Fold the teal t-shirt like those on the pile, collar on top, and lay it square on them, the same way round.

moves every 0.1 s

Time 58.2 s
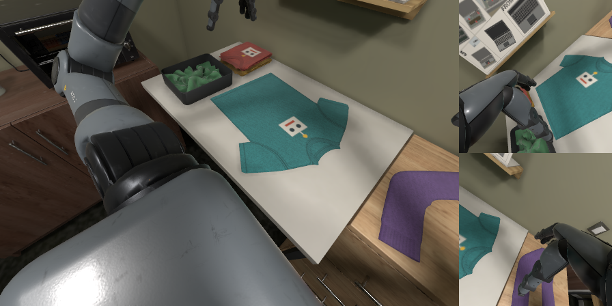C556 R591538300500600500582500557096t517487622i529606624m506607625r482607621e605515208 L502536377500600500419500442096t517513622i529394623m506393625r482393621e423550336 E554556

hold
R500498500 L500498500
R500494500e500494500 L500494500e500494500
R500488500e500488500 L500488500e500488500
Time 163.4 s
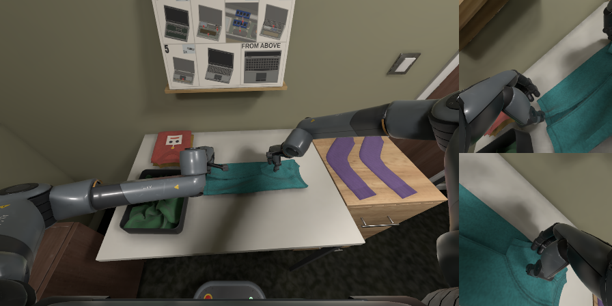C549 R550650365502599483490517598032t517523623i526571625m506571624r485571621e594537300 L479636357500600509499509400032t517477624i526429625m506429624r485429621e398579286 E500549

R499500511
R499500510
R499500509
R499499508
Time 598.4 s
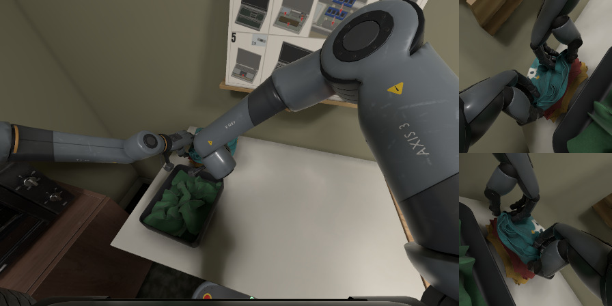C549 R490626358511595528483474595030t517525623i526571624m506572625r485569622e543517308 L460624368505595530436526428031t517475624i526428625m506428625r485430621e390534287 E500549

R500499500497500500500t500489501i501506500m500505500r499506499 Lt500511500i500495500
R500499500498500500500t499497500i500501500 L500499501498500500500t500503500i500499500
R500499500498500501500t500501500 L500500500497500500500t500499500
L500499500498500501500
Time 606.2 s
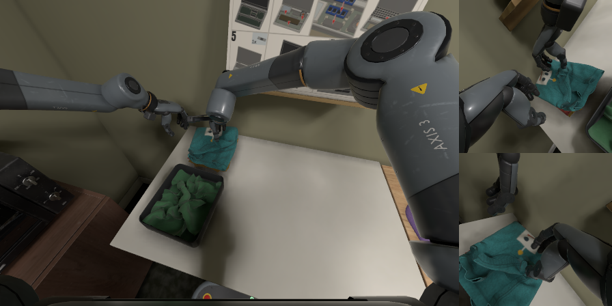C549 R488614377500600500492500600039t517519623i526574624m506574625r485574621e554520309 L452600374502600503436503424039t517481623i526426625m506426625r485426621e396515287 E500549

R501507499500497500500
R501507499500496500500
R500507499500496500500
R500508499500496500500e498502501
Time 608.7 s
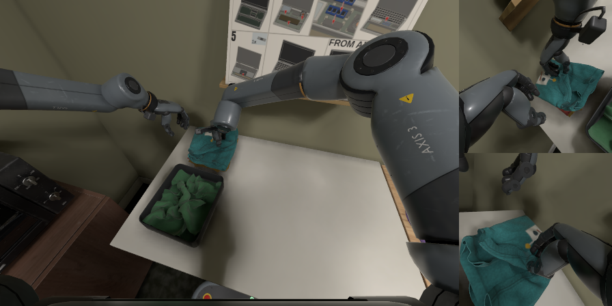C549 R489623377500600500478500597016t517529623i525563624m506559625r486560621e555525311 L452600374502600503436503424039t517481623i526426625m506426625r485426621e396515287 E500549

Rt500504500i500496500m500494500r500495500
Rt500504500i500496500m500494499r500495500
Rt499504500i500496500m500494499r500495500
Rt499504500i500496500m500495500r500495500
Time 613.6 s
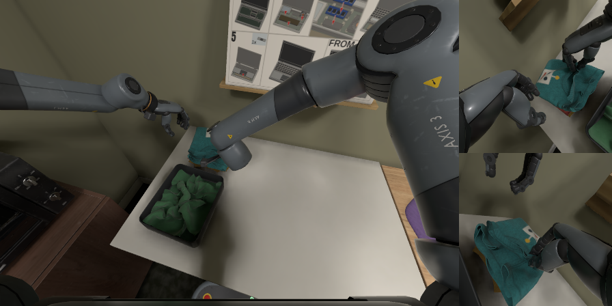C549 R493622364494594533483467593000t516536625i524550625m506551626r487547621e555517308 L452600374502600503436503424039t517481623i526426625m506426625r485426621e396515287 E500549

R502503495504501500500
R502503496503500500500
R501503496502500501500
hold
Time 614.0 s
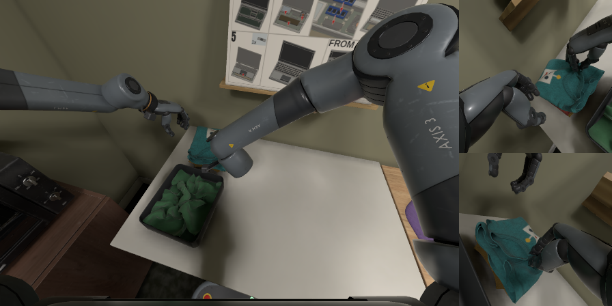C549 R494623362493593536484463591000t516536625i524550625m506551626r487547621e555518309 L452600374502600503436503424039t517481623i526426625m506426625r485426621e396515287 E500549

hold
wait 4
R500500499
R500501498501500500500
R500501497501499500500
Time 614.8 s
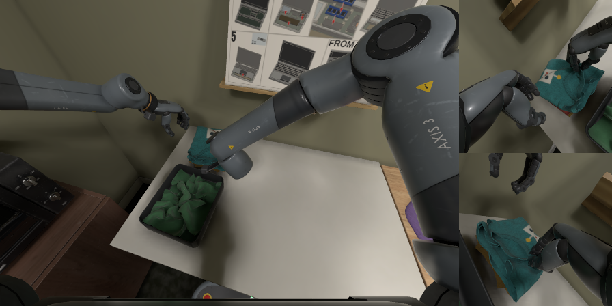C549 R493623362493593537484462591000t516536625i524550625m506551626r487547621e555519309 L452600374502600503436503424039t517481623i526426625m506426625r485426621e396515287 E500549

R500501497
R499501497501499500500
R499501497
R499502496500499500500
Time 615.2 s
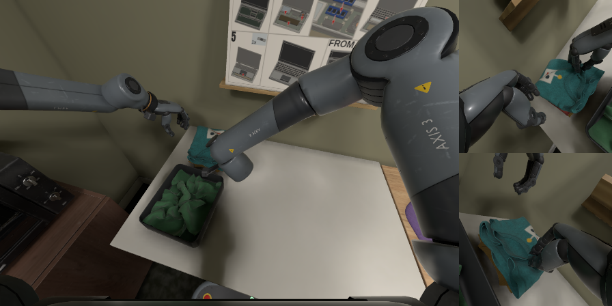C549 R493624361492592538483461591000t516536625i524550625m506551627r487547621e555519309 L452600374502600503436503424039t517481623i526426625m506426625r485426621e396515287 E500549

R499502496501499500500
R499502496501499500500
R499502496
R500501496501499500500
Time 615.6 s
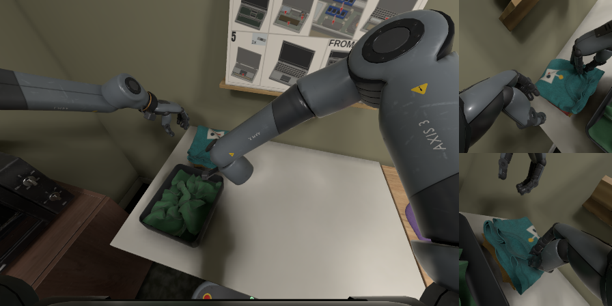C549 R493625359492592538481461590000t516536625i524550625m506551627r487547621e555520309 L452600374502600503436503424039t517481623i526426625m506426625r485426621e396515287 E500549

R500501496
R500501497500499500500
R499502497500499500500
R499501497
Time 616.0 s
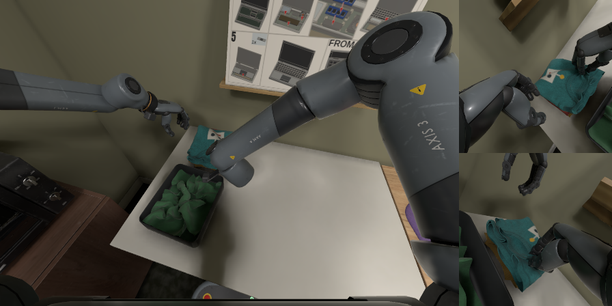C549 R492625358491592539480460589000t516536625i524550625m506551627r487547621e555520309 L452600374502600503436503424039t517481623i526426625m506426625r485426621e396515287 E500549

R499501497
hold
hold
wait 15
R500500500499499500500t506540480
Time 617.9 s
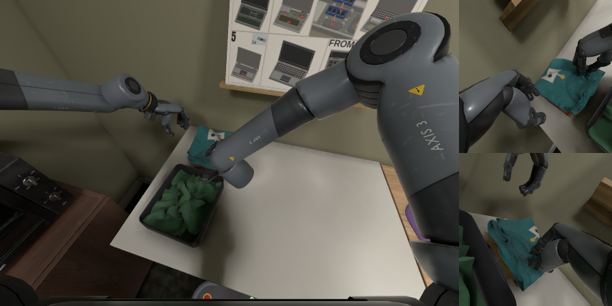C549 R492625357491592539480460589000t516536625i524550625m506551627r487547621e554520309 L452600374502600503436503424039t517481623i526426625m506426625r485426621e396515287 E500549

R500499500498499500500t505531485i499486493m500492494r500505501
R500499501496500499500t502509495i500504499m500509499r499510500
R499499501495500499500t501488499i502519500m500519498r498521501
R498499501495500499500t501482500i502519500r498522501
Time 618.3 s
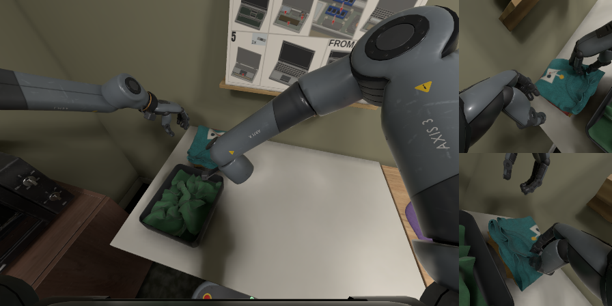C549 R492625357492594534479466591013t517534623i525561625m506564625r486562622e555519309 L452600374502600503436503424039t517481623i526426625m506426625r485426621e396515287 E500549

R498498502496500499500t500480501i502519500m500515499r499514499
R499498501496500499500t500491500i501509500m500507500r499507499
R499499500497500499500i500503500m500503500
hold
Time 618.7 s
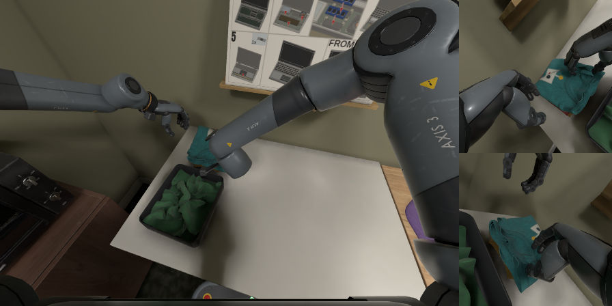C549 R491625358493595529478470593037t517520623i526574625m506574624r485573621e555517308 L452600374502600503436503424039t517481623i526426625m506426625r485426621e396515287 E500549

R500500500499500500500
hold
hold
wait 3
R500499500
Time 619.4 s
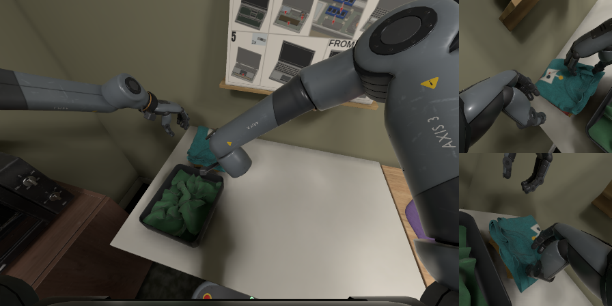C549 R491625358493596528479471593037t517520623i526573625m506574624r485573621e555517308 L452600374502600503436503424039t517481623i526426625m506426625r485426621e396515287 E500549

R500497499499500500500
R500495498498500500500
R500493498497500499500
R500492498497501499500
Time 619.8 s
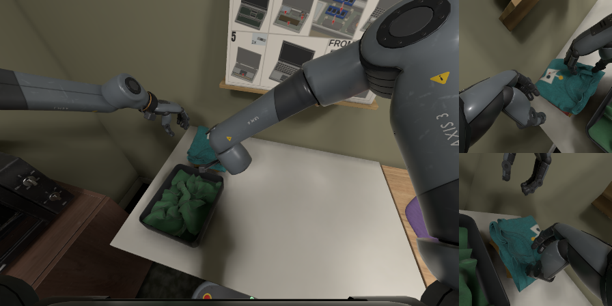C549 R491623357494597525478474594037t517520623i526573625m506574624r485573621e555515307 L452600374502600503436503424039t517481623i526426625m506426625r485426621e396515287 E500549

R500491498497501499500
R500491498497500500500
R501490499496500499500
R502491498496501499500
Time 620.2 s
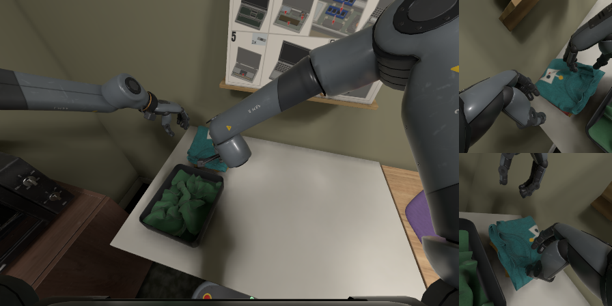C549 R492619356496598520479479596037t517520623i526573625m506574624r485573621e556511306 L452600374502600503436503424039t517481623i526426625m506426625r485426621e396515287 E500549

R502490499496501499500
R503490498496501499500
R505489498497501500500e503487493
R508490497497501500500e505488493
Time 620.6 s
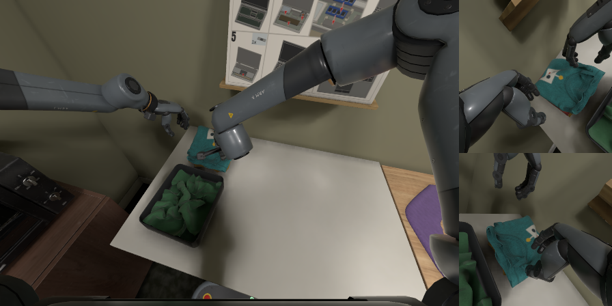C549 R494614355497599515480484597037t517520623i526573625m506574624r485573621e557507303 L452600374502600503436503424039t517481623i526426625m506426625r485426621e396515287 E500549

R510490497497501500500
R513491496498501500500
R515491495498501499500
R516491495497501499500
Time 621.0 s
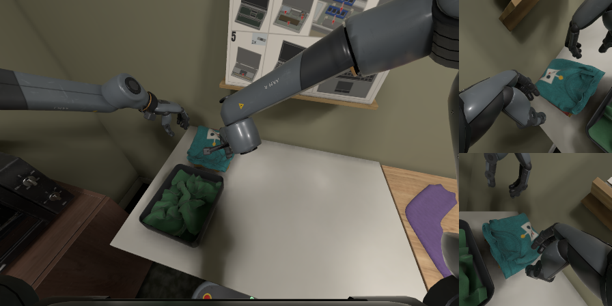C549 R499610353498599512482488598037t517520623i526573625m506574624r485573621e561502300 L452600374502600503436503424039t517481623i526426625m506426625r485426621e396515287 E500549

R517491495
R518492495498501500500
R518493496498501500500
R518493496498501499500
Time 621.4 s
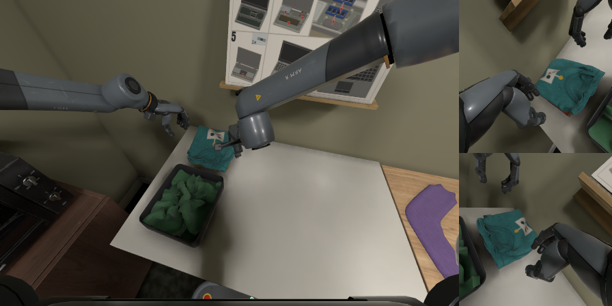C549 R507607351498600509483491598037t517520623i526573625m506574624r485573621e568499296 L452600374502600503436503424039t517481623i526426625m506426625r485426621e396515287 E500549

R516494496498501499500
R514495496498501499500
R508497498
R502499499
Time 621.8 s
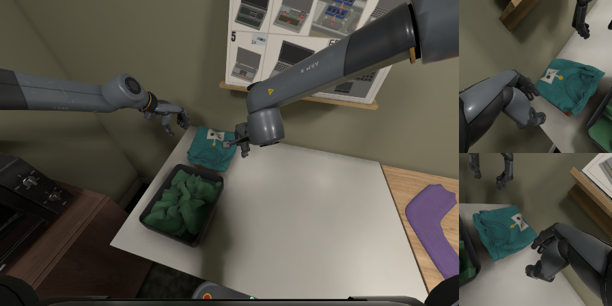C549 R512605350499600507484493598037t517520623i526573625m506574624r485573621e573497293 L452600374502600503436503424039t517481623i526426625m506426625r485426621e396515287 E500549

hold
R500500500
hold
L503500503
L506501506500499500500e503503505
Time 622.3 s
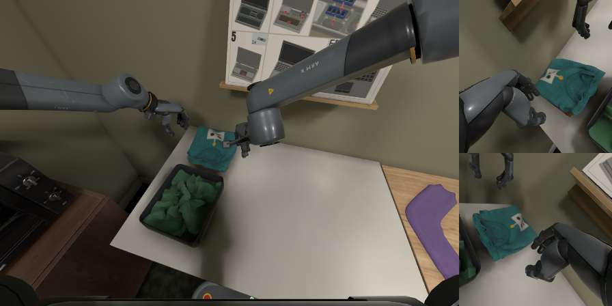C549 R512605350499600507484493599037t517520623i526573625m506574624r485573621e573497293 L453600375502600503436503424039t517481623i526426625m506426625r485426621e397515287 E500549

L508501508e505504508
L509502509500499500500e506504509
L510501510500498500500e509503510
L511503511
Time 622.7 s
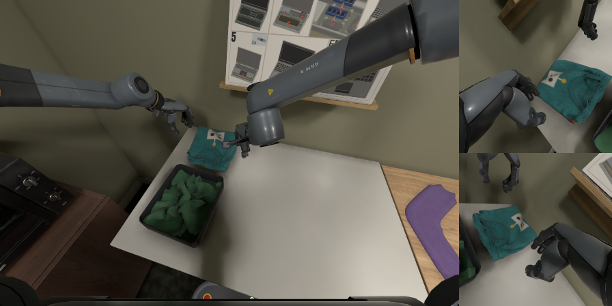C549 R512605350499600507484493599037t517520623i526573625m506574624r485573621e573497293 L457601378502600502437503422039t517481623i526426625m506426625r485426621e399517291 E500549

L513502512500498500500
L514503512
L514504513501498500500
L514505513501498500500
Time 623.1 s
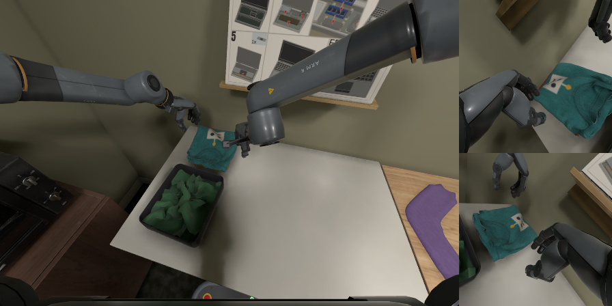C549 R512605350499600507484493599037t517520623i526573625m506574624r485573621e573497293 L463602384502600502439503421039t517481623i526426625m506426625r485426621e405518296 E500549

L514505513500498501500
L515505513500498501500
L516505512500497500500
L516507512500497500500
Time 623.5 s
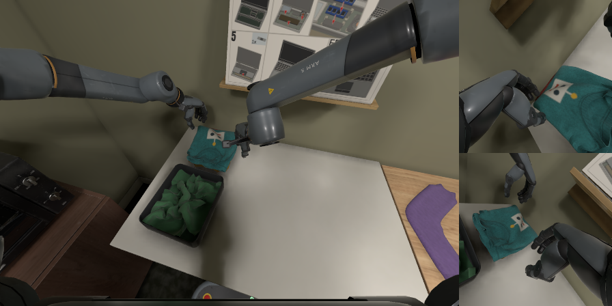C549 R512605350499600507484493599037t517520623i526573625m506574624r485573621e573497293 L469605389502600502442503419039t517481623i526426625m506426625r485426621e413519302 E500549

L515507512500497501500
L514508512500497501500
L514508511500497500500
L514509510499498500500
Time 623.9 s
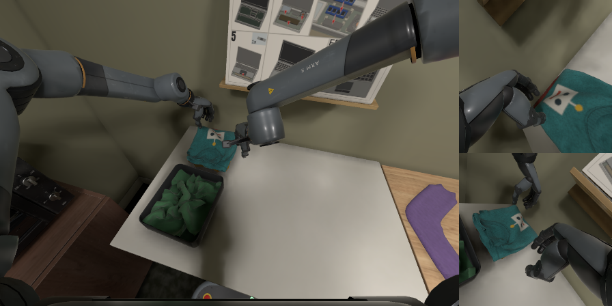C549 R512605350499600507484493599037t517520623i526573625m506574624r485573621e573497293 L476608394501600501446501416039t517481623i526426625m506426625r485426621e421522306 E500549

L513508509500498501500
L512508508500498501500
L511507507500498500500
L510508506500498500500
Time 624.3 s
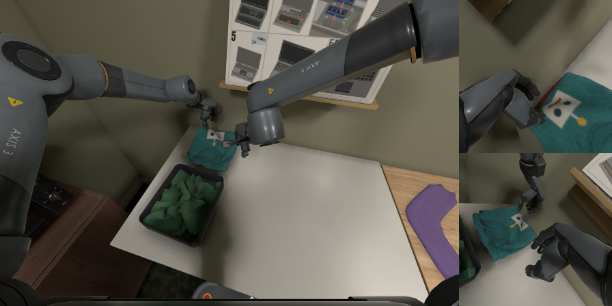C549 R512605350499600507484493599037t517520623i526573625m506574624r485573621e573497293 L481612398500600500448500415039t517481623i526426625m506426625r485426621e428525309 E500549

L508506505500498501500
L506505504
L504502502
hold
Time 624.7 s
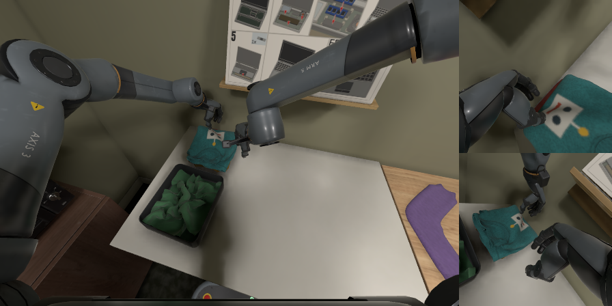C549 R512605350499600507484493599037t517520623i526573625m506574624r485573621e573497293 L484614400499600500450500414039t517481623i526426625m506426625r485426621e431527311 E500549

hold
hold
L500501501500499500500r500503500
L500502502499498500500t500491499i500505499m500503499
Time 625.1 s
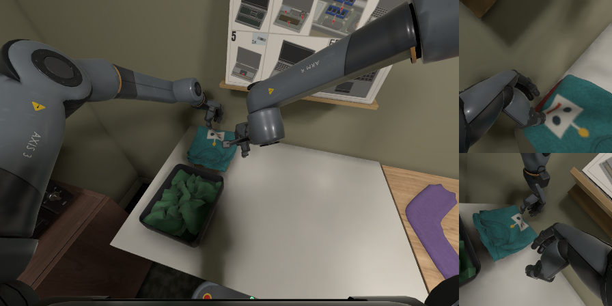C549 R512605350499600507484493599037t517520623i526573625m506574624r485573621e573497293 L484614400500600500450500413038t517480623i526426625m506426625r485427621e432527311 E500549

L500503502499497500500t500498500i500502500m500502500
L500504502499497500500t500493499i500504499m500502499
L500505502499497501500t501483496i499509498m500506499
L500506502499496501500t500499500i500500501m500501500
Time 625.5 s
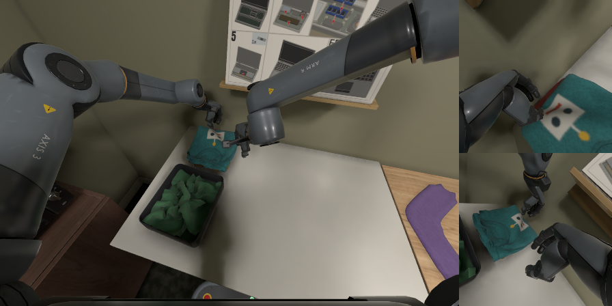C549 R512605350499600507484493599037t517520623i526573625m506574624r485573621e573497293 L484616401499600498454498411024t517471622i525432623m506429624r485429621e434528312 E500549

L500506503499496501500t501493499i500504500m500503500
L500507503499496501500t500510502i500496501m500498501
L500508502499496501500
L499508502499496501500
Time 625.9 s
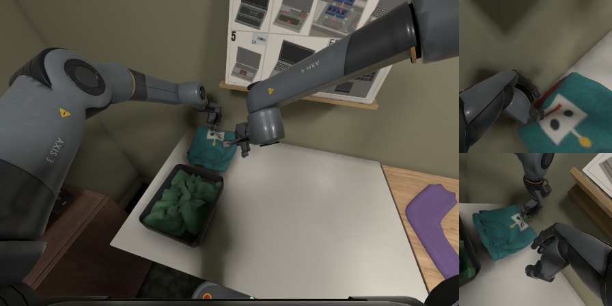C549 R512605350499600507484493599037t517520623i526573625m506574624r485573621e573497293 L484620402498600496460495408028t517475623i526431624m506430624r485429621e438530312 E500549

L500508500499496500500
L499508500499497500500
L500508500499498501500
L500509500
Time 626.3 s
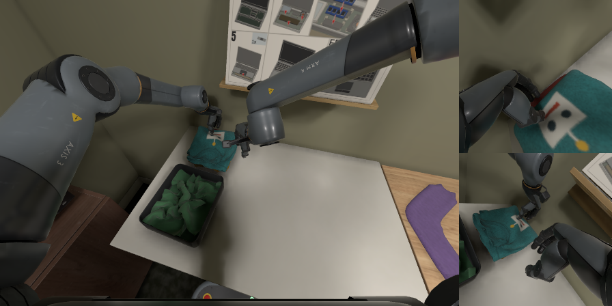C549 R512605350499600507484493599037t517520623i526573625m506574624r485573621e573497293 L484623402497600494464494407030t517476623i526430624m506429625r485429621e440532313 E500549

L500508500500499500500
L500507500499499500500
L500506500499499500500
L500505499500499500500
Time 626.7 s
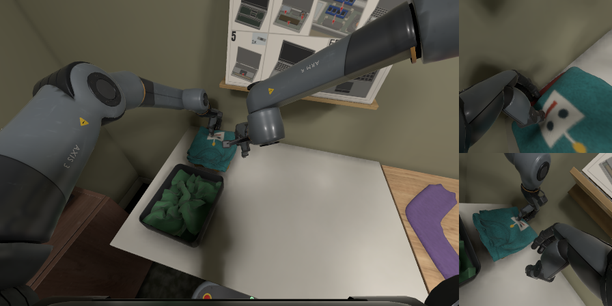C549 R512605350499600507484493599037t517520623i526573625m506574624r485573621e573497293 L484626402498600493465493406030t517476623i526430624m506429625r485429621e441534313 E500549

hold
Lt499501501
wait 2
L500502500t500498500i500502500m500503500r500503500
L500502500499500501500t500494500i500504500m500505500r500506500
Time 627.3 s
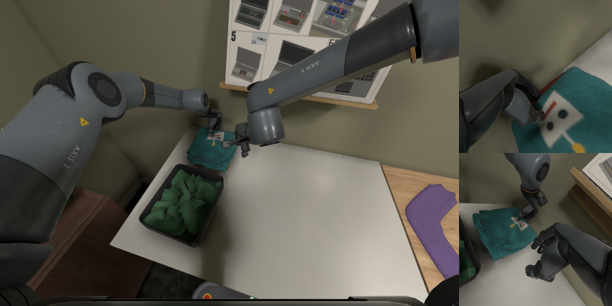C549 R512605350499600507484493599037t517520623i526573625m506574624r485573621e573497293 L484626402498600493466493406030t516476624i526430624m506430625r485429621e441534313 E500549

Lm500505500
L500502501499500500500t501495500i500504500m500505500r501506500
L500502501499500500500t501494499i500504500m500505500r501506500
L500502501499500500500t501494499i500504500m500505500r501506500
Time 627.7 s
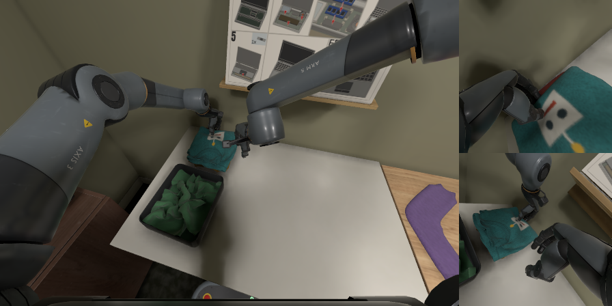C549 R512605350499600507484493599037t517520623i526573625m506574624r485573621e573497293 L484626402497600491466491406020t516472624i525435624m506436625r486437621e442535314 E500549

L500502501499500500500t500494500i500504500m500505500r501506500
Li500504500m500505500r501506500
Lt500495500i500504500m500505500r501506500
Lt500493499i500505500m500505500r501506499
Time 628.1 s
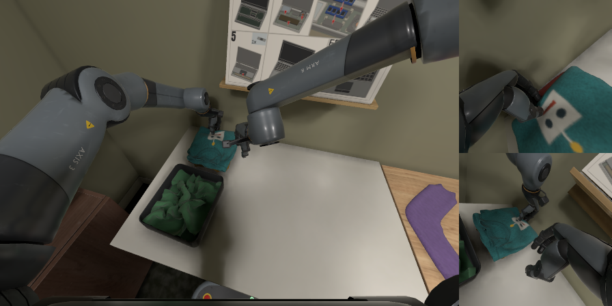C549 R512605350499600507484493599037t517520623i526573625m506574624r485573621e573497293 L484626402497599490466490407010t516468624i525440625m506442625r487445621e442536314 E500549

Lt500493499i500505500m500506500r501506499
Lt500493499i500505500m500506499r501506500
Lt500494500i499505500m500507499
L500501499499500501500t500499500i499506500m500507499
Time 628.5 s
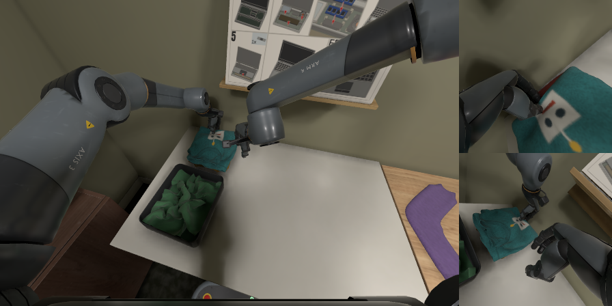C549 R512605350499600507484493599037t517520623i526573625m506574624r485573621e573497293 L484626403497600491466490406002t517464624i524444625m506446626r487451621e442536314 E500549

Li499507499
Lt500494498i500505498m500504498
Lt502479494i499510496m500506497
Lt504466486i499516492m500510494
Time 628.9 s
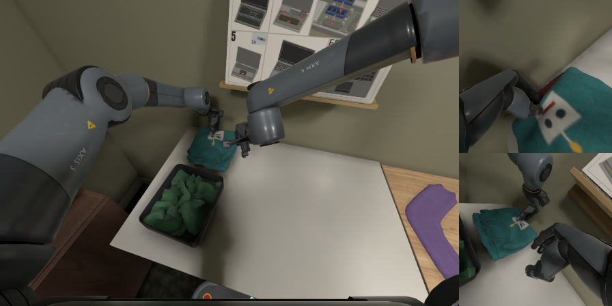C549 R512605350499600507484493599037t517520623i526573625m506574624r485573621e573497293 L484626402496599490466489407001t517465625i524447625m506448626r487452621e443536314 E500549

Lt506459480i498522489m500513492
hold
hold
hold
L499502500i498523489
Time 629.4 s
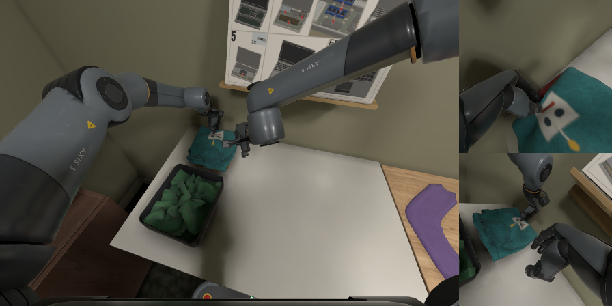C549 R512605350499600507484493599037t517520623i526573625m506574624r485573621e573497293 L484626402496599490466489407000t516461624i524446625m506447626r487452621e443536314 E500549

hold
hold
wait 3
L499501500502500499500
L499500500503500499500
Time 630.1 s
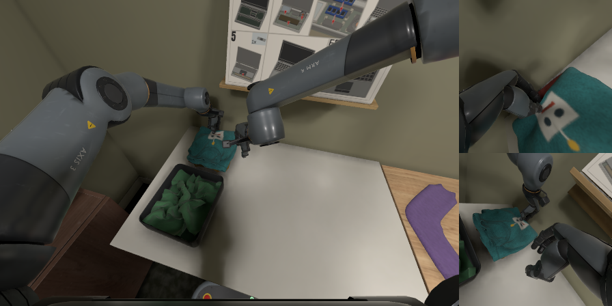C549 R512605350499600507484493599037t517520623i526573625m506574624r485573621e573497293 L484626403496599490466489407000t516461624i524446626m506447626r487452621e443536314 E500549

L499499500504500498500
L499499501505500498500
L499498501506500498500m500514492
L500498501506500498500
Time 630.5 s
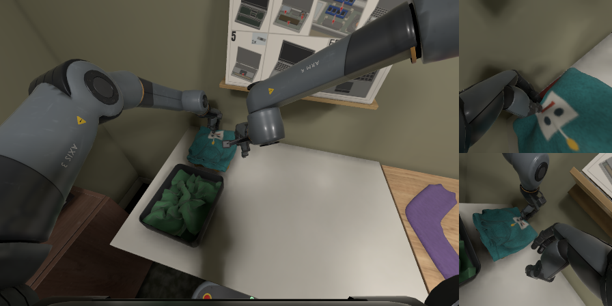C549 R512605350499600507484493599037t517520623i526573625m506574624r485573621e573497293 L484626403499600497466497406000t516461624i524446625m506448626r487452621e440533313 E500549

L500498502507500497500
L499499502507500497500
L499500502507501497500
L500500503508500497500
